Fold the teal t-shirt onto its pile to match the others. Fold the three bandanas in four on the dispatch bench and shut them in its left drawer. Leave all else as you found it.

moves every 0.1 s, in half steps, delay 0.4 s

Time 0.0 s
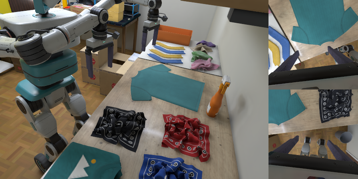C536 R467613442500600500444500417128e423563383 L533609524500600500444500417128e474543571

hold
R499494490499500498500e494488494
R498486475499498496500e481472483
R494474453496496495500e466460470
R493460432495496491500e449450458
R490450419494496489500e444456454
R490448410493494487500e443472452
R489448408492494488500e439478454
R492446410492494490500e434466462
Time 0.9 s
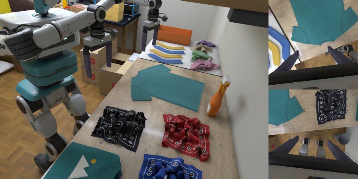C536 R466609435503600498445500416128e419558380 L533609524500600500444500417128e474543571

R490446410492494490500e433470466
R489446408492494488500e437484465
R491446408492494488500e442494467
R491446408493494487500e446496472
R490448412494496489500
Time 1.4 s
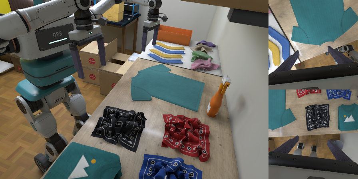C536 R463594410515599492450501413128e402548367 L533609524500600500444500417128e474543571

R492450416492496490500
R493458431492496490500
R495470449495498493500
R496482472497498497500
R500494489497500499500
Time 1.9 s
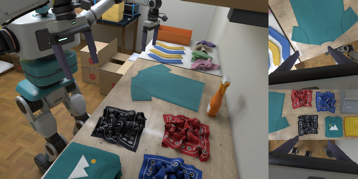C536 R460579384527595487456501410128e383546358 L533609524500600500444500417128e474543571

hold
R500500500
hold
R496504499 L500498500499498498500
R490510501 L501496502500494494500
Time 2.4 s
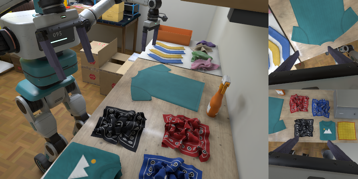C536 R460574376531594485457500410128e380546356 L533609524500600500444500417128e474543571

R479518501 L501490502498490488500
R470524500500498500500 L501486504497486484500
R462530501 L500482506497482480500
R456536501 L501480508498478477500
R451540500500498500500 L501476508496476476500
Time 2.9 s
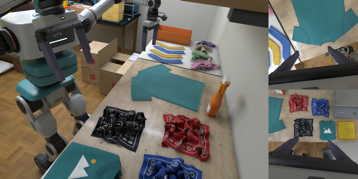C536 R457576376531594485457500410128e377548355 L533608525505600499448502415128e472543574

R451540498 L501476508495476474500
R451540500501498502500 L501476510497476473500
R451540500 L501476510497476473500
R451540500e446522491 L500474511497476473500
R451540500 L500474511497476473500
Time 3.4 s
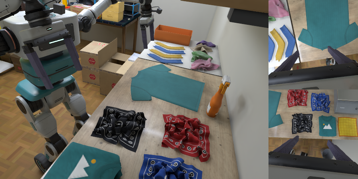C536 R447585376532594485458500409128e369553351 L533603526524597499465508407128e466546580

R451540500501498502500 L500474513495476474500
R451540500 L500474513495476474500
R451540500500498500500 L500474511497476473500
R451540498500498500500 L500472511497476473500
R451540498 L500472511497476473500
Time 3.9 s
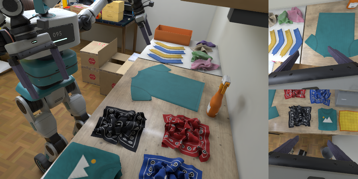C536 R433596376532594486459500409128e355560348 L533596529548588504490510401128e457546586

R451540500501498502500 L498474513495476474500
R456536501 L498476511496478476500
R460532501 L499478509497482480500
R468526501 L499484509498486484500
R478518499 L498488507498488488500e493484492
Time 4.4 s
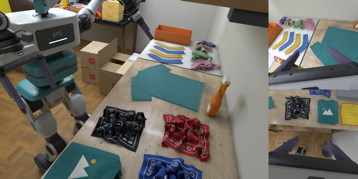C536 R420607376532594486460500408128e339568349 L533589532566573515515506401128e450543587

R489510500 L499492503
R496504499 L500498500499498498500
R498500501500498500500
hold
hold
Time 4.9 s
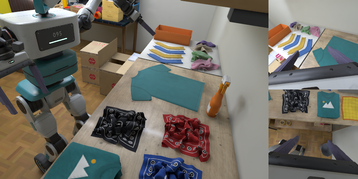C536 R411614376532594486461500408128e327574352 L532584535575562523530500404128e447539586

R502500499
hold
L501506502499500503500
L501516502496500506500e508518510
L498526501490500508500e512534517
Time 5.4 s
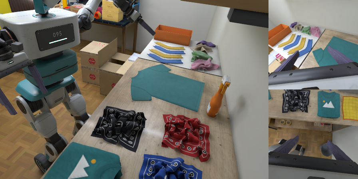C536 R411614376532594487462500408128e326574353 L532584535575562523530500405128e447538585

L496536495487502511500e515544520
L496546489486506515500e521554518
L495554479485508518500e529564517
L492562465482512521500e537576515
L488564447481516524500e545578508
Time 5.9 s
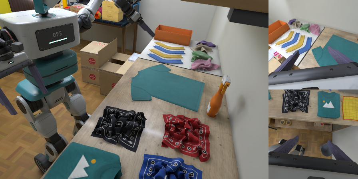C536 R411614376532594487462500408128e326574353 L532588535572567520530496405128e448542587

L484564429483522525500e556580495
L478560414485528524500e562580484
L472554397487534524500e570576471
L466542385488538521500
Re501500502 L459534379494542519500e578554443
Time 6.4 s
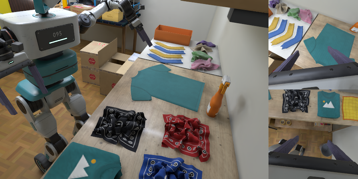C536 R411614376532594487462500408128e326574353 L530604525559581500520485403128e457560592

L453522377497546516500e581542434
L449510378501550510500e575522425
L444502388506550506500e570506420
L442498402510548503500e562498417
Re499496503 L442494414510546499500e553486422
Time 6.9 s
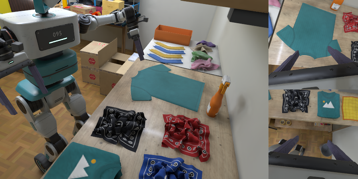C536 R411614376532594487462500408128e326574353 L521616495536590475489478403128e476580582

L447492427511542496500e542476426
Re497494503 L452492441513538495500e532470429
L458494453514534493500e524468436
L468494464513528493500e516468450
L474494475511520494500e511474460
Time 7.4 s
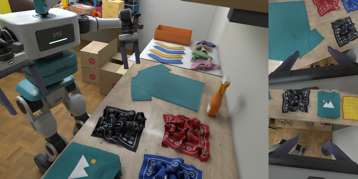C536 R411614376532594487462500408128e326574353 L506616468521593471448485416128e494581560

L482496485507514495500e506482468
L488498491505510496500e503486484
Le501496491
L499500498
hold
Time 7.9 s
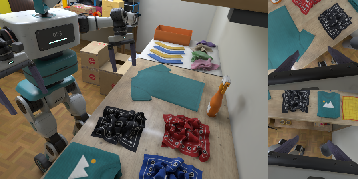C536 R411614376532594487462500408128e326573353 L496615457519595477427498431128e500573543

hold
hold
B500500502
B500500507
B500500514
B500500521
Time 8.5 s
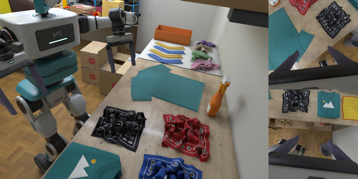C536 R411614376532594487462500408128e326573353 L495614456520596478425500434128e501571541

L501500502 B500500527
B500500534
B500500540
B500500546
B500500552
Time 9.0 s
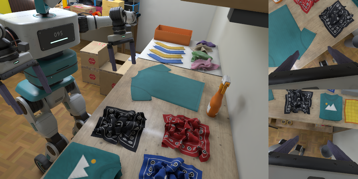C536 R416614378532594488466500406128e330573351 L496614462521596479429500430128e498571545

R503500501 L501500502 B500500557
B500500562
B500500567
L498500501 B500500571
B500500574
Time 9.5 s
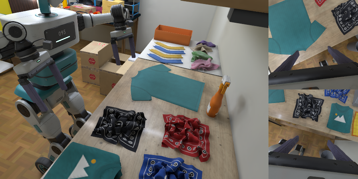C536 R433614385534594494483500401128e352573344 L498614482524596483442500419128e486572563

B500500577
B500500579
B500500581
B500500583
B500500584
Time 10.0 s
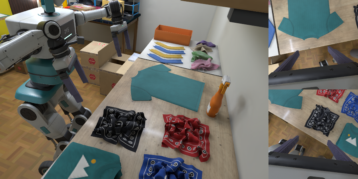C536 R457614402534594503510500400128e388573341 L493614513528596490465500406128e461572588

B500500584
B500500584
B500500583
B500500581
B500500579
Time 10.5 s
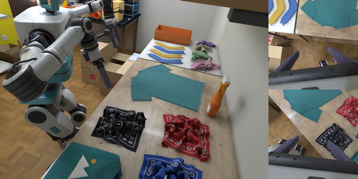C536 R477614429531594514540500408128e430573350 L477614546530595499496500400128e424572607

B500500576
B500500573
B500500570
B500500566
B500500561
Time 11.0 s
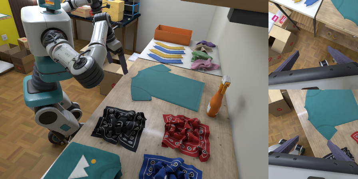C536 R488614461526594522566500425128e468573371 L453614572529595508526500404128e383572614

B500500556
B500500550
B500500545
R499500498 L502500499 B500500539
B500500532
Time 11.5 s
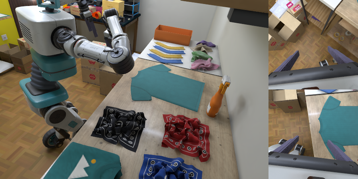C536 R489614488519594528583500444128e493573398 L427614587526595515550500413128e348572610

B500500526
B500500519
R502500499 B500500513
R501500497 L502500499
B506500501
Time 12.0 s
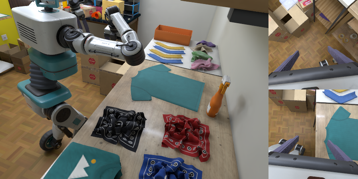C536 R487614504515594531590500457128e505573417 L411614592523596518562500422128e328572603

B519500499
B535500500
B548500500
B555500500
B557500500
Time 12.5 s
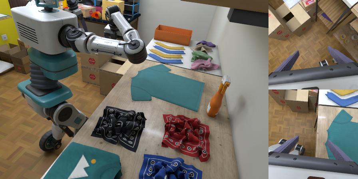C536 R487614508514594532592500460128e508573422 L408614594523595519565500424128e323572601

B553500500
B545500499
B533500499
B518500500
B506500498
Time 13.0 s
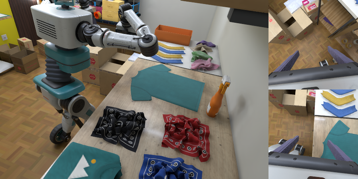C536 R503614531514594531592500460128e522573442 L424615617523596519565500424128e338572622

B502500489
B505500477
B511500464
B516499453
R502500499 L503500501 B519499444
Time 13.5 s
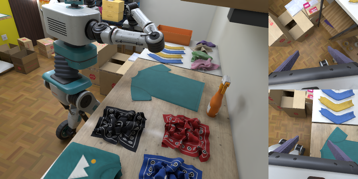C536 R510614541514594531591500459128e531573455 L432615627523596519564500423128e348572635

R501500497500502500500 L504500499 B521499436
B523499430
B524498426
B525498424
B524498424
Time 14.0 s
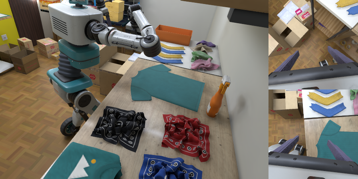C536 R519614526520594528581500442128e523573438 L459614626526596514548500412128e378571650

B523498426
B522499430
B521499436
B518499444
B515499454
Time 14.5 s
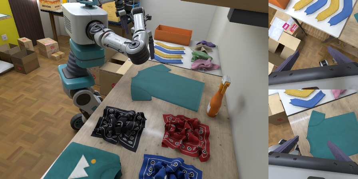C536 R527614505527594522564500423128e510573421 L495615617528596507524500403128e417571660

B511500465
L499500503 B507500476
R501500502 B503500488
R501500502500498500500
L498500501 B500500500
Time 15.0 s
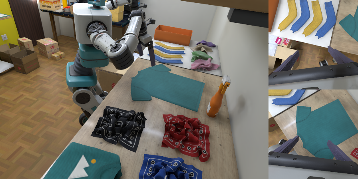C536 R529614487531594516546500411128e493573407 L521615603529596501503500400128e458571662

B501500498
B502500495
B503500493
B503500492
B503500491
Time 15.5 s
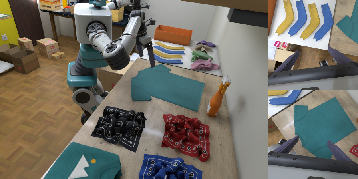C536 R529614484531594515544500410128e489573405 L525615601530596500500500400128e465572661

B503500490
B504500488
B504500487
B504500486
B505500486
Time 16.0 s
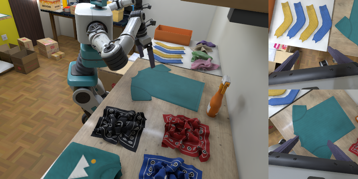C536 R529614482531594514541500409128e487573404 L528615598530596499497500400128e470572660

B505500485
B505500484
B505500483
B506500483
B506500483
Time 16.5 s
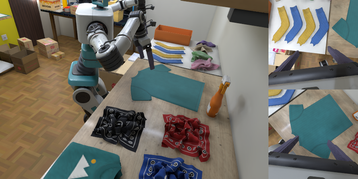C536 R528614477532594512536500407128e483573402 L534615594529596498492500400128e478572659

B506500482
B505500482
B505499482
B505499483
B506500483
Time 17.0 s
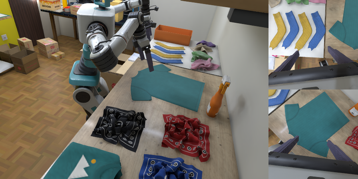C536 R527614471533594510529500404128e476573399 L541615587529596495485500401128e492572656

B506500484
B505500485
B504500485
B504500486
B504500487
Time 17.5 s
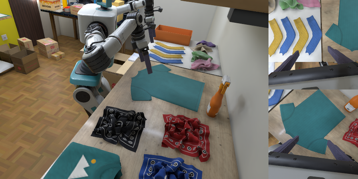C536 R526614466534594508524500403128e471573397 L547615581529596494479500402128e501572653

B504500488
B504500489
B503500490
B503500492
B502500494
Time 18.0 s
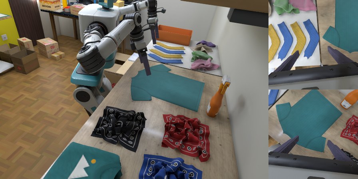C536 R525614462534594506518500402128e466573396 L552615575528596492473500404128e510572649

B502500495
B501500496
B501500497
hold
hold
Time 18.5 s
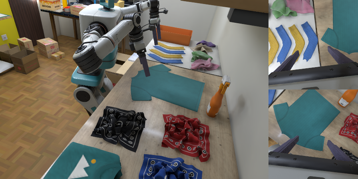C536 R524614459534594505515500401128e463573395 L555615572528596491470500404128e515572647

hold
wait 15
B500500498
B500500487
B500500470
R499500498 B500500458
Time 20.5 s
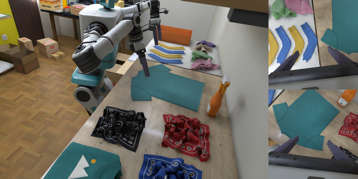C536 R524614459534594505515500401128e462573395 L555615571528596491470500405128e517572646

L501500497 B500500457
B500500468
L500500500 B500500485
R501500502 L499500503
hold
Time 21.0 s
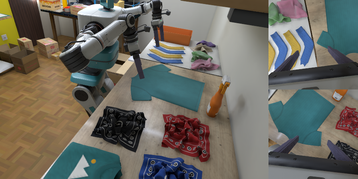C536 R517614451534594502505500400128e452573394 L558615560527596488461500408128e525572640

hold
hold
R503500501500500500460 L500500500500500500460
R512502504499502498460 L501504497500500500460
R526504508499504498460 L503506497500500500460
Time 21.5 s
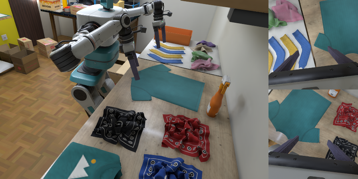C536 R513614449534594500501500400128e443573394 L559615556527596487457500410128e531572635

R543506514499504496460 L506510494500500500460
R557508518500506494460 L507514491500500500460
R571512522500508494460 L509518488500500500460
R585512525499510492478 L510520486500500500460
R595514530497512491500 L510522486500500500469
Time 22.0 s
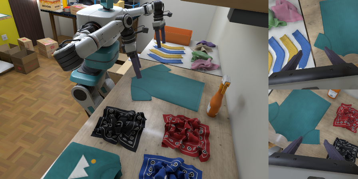C536 R517615450535593499499499400088e447572394 L560615555527595487457500410089e532572635

R600516533499512490500e594482533 L510524486
R603516534498512488500 L512524485
R604514531498512488500 L511524483
R604514531499512490500 L513524483
R604514531498512488500 L513524483
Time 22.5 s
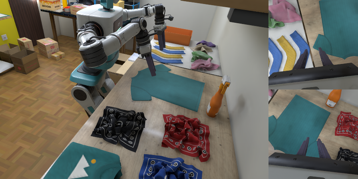C536 R539618457541591494490498401036e468568397 L562621552527596488457500410046e534574632

R604514531498512488500 L512524485
R604514531498512488500 L510524486
R602512532498512488500 L508526487
R602514530498512488500 L509528488
R602514530498512488500 L507528491
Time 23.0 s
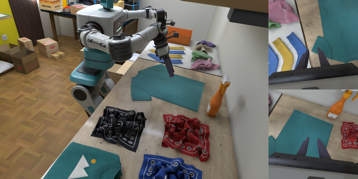C536 R567623466548587487479498402036e492567410 L566628547527596488457500410036e536577629

R604514531499512490500 L506526492
R604512531498512488500 L504528494
R602514532498512488500 L503530497
R599520533499512490500 L501530497
R591526536499510490500 L499530498
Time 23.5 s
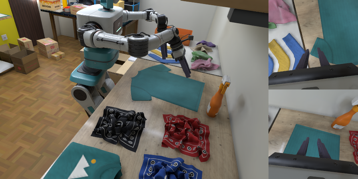C536 R595627474554582480467498406036e510570428 L568635544527596488457500410036e538580626

R573540540 L500528500
R556552540 L500526500e498506505
R538554531 L500524500
R524550521499500498500 L500518500
R512542509 L500514500
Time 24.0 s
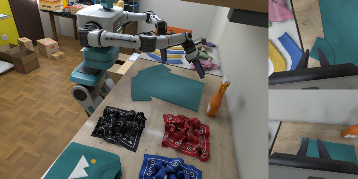C536 R623635485557577473457500410036e523578460 L568644543527596488457500410036e538585625

R503532503 L500510500
R502518499 L500506500
R502506499
hold
hold
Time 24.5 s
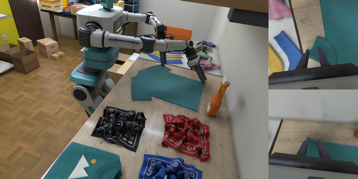C536 R628646490558577472457500410036e524585474 L569648543527596488457500410036e538586625

hold
R499502498 L495502498
R499506496 L490502497
R501510496 L491502499
R501510497 L497502499
R500510500 L500504500
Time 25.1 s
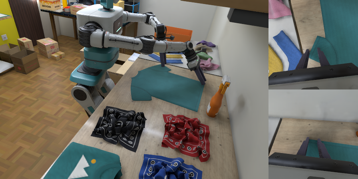C536 R629648490558577472457500410036e523586474 L569649543527596488457500410036e538587626

R502512499 L500504500
R502514499 L500504500
L500506500
R500514500501500502497
R500514500503500501490
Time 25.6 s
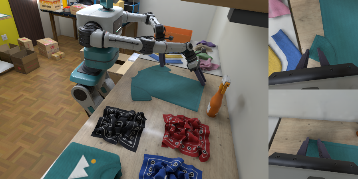C536 R629649489558576472457500410036e523587474 L567650543527596488457500410036e538587625

R500514500503500501490 L501506502
hold
R501514502501500502509
hold
hold
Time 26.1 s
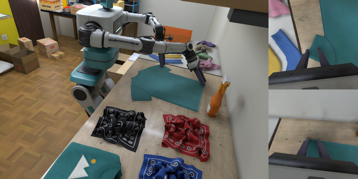C536 R629649489558576472457500410027e523587475 L567650543527595487457500410036e538587625

hold
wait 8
R497514499503500501491 L500506500501500502491
hold
hold
R499514503501500502491
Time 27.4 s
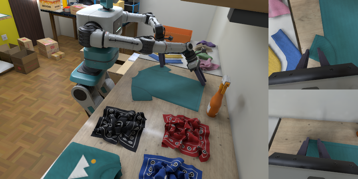C536 R629649490558576472457500410035e523587475 L567650543527595487457500410036e538588626

hold
R499514503501500504491 L503508501500500500491
R499514503503500503500
R499514503503500501495 L501508502501500502491
R499516503
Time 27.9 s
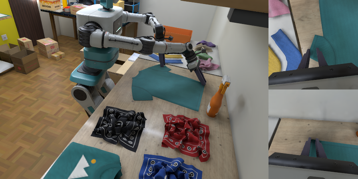C536 R629649489559576471457499410019e523587474 L567650543527595487457500410027e538588626

R500516500501500502497 L500506500501500502496
hold
L500508500500500500497
hold
hold
